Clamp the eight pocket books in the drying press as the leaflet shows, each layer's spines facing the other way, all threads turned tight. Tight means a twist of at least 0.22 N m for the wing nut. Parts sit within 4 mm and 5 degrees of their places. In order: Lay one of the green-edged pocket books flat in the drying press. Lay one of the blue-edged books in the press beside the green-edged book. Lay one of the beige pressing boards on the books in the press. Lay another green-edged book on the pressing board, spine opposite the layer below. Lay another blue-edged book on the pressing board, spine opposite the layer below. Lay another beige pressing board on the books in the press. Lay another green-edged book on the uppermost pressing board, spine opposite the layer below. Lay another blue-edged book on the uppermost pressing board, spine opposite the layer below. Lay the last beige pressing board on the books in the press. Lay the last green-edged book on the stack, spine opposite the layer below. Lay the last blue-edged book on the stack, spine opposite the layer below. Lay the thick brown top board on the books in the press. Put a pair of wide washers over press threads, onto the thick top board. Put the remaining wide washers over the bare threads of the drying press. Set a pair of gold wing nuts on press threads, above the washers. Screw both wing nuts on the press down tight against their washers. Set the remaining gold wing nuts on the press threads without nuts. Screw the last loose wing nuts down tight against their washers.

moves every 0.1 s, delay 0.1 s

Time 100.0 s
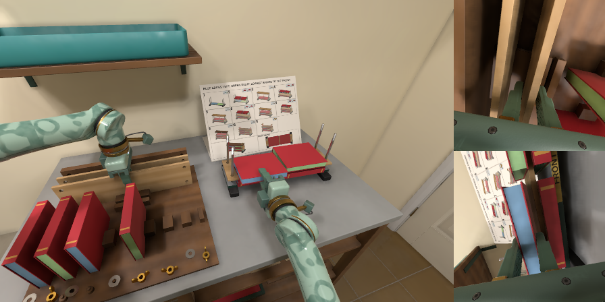C537 R524607360479510597503599490021e548614236 L421611353500600499529499404021e380545295 E518537

R500498499501500500535 L500499499500500500479
hold
hold
hold
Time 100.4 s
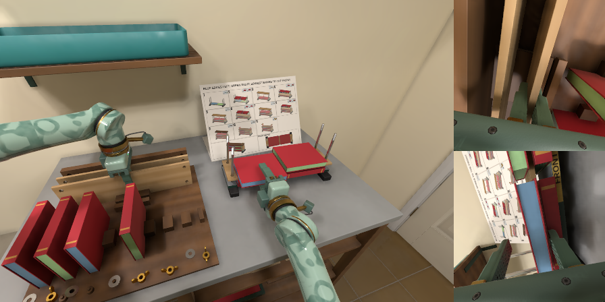C538 R524606360479510597503600491056e548614236 L421611354500600500529500404008e380545295 E518537

L500498498
R502500495 L500492498
R503499489 L500482498
R504495482 L501466498
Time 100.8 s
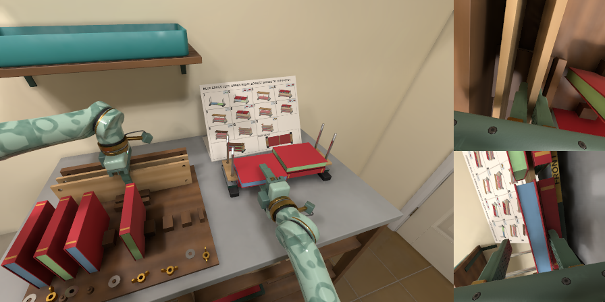C538 R525607358479510597503600491056e549615234 L421608354500600500529500404008e380544294 E518537

R505491478 L502452498
R503489487500499501500 L501445499e501480501
R500486502 L501444500
R497489515 L501456501
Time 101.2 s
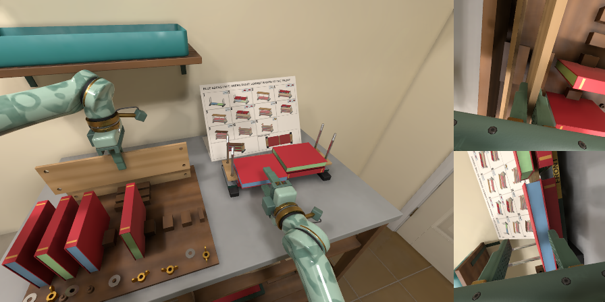C537 R525602353478510597503600491057e550616231 L421586353500600500529500404008e379536294 E518537

R495494521 L500472501
R495498518 L500486500
R497499511 L500494500500499500500
R499500505 L500498499
